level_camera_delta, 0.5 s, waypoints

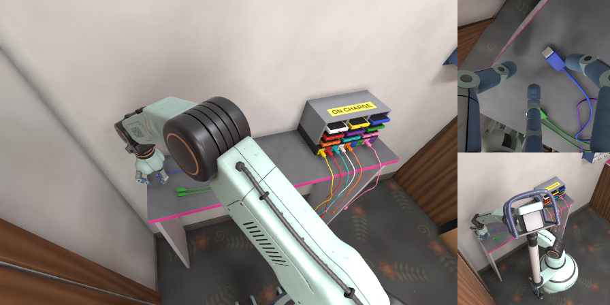R -261 646 415, 0 100 -1, 87 0 50, 50, tips 0 -32 147, 44 25 147, -13 8 147. Base. Head -15 50. Camera 1524, 0 77 64, 100 0 0

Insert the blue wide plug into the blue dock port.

R500490501500500500498t500500500i496497500m500500500 B500500500
